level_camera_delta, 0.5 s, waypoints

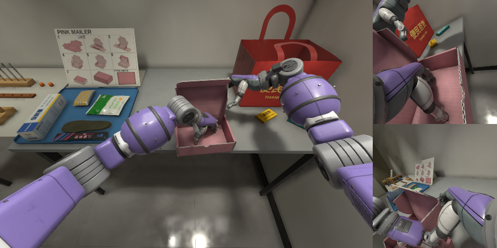R 136 350 439, -68 64 -36, -47 0 88, 68, tips 15 3 122, 21 89 125, 4 82 125, -12 80 122. L 81 489 367, 1 100 1, -80 1 -60, 88, tips 17 6 124, 21 -95 126, 4 -99 124, -13 -97 122. Base. Head 0 49. Camera 1265, 0 75 66, 100 0 0

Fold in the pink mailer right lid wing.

R572501500500500500493t500506502i500496501m500502500r500505500 L487432464499499500495t498498500i500498500m500502501r500500500
